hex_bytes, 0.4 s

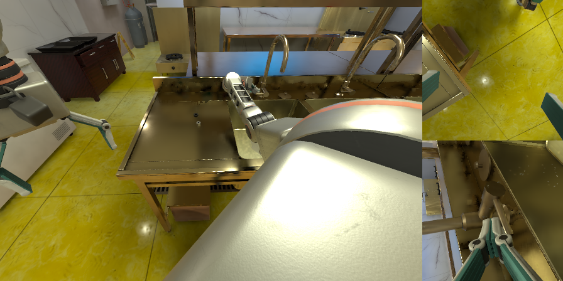R 285 439 922, 70 43 58, -18 88 -44, 0. L -289 269 206, 0 100 0, -68 0 -73, 144. Camera 514, 0 69 73, 100 0 0

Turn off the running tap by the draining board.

85D7907457F77E57F7FFF800800800800800800000
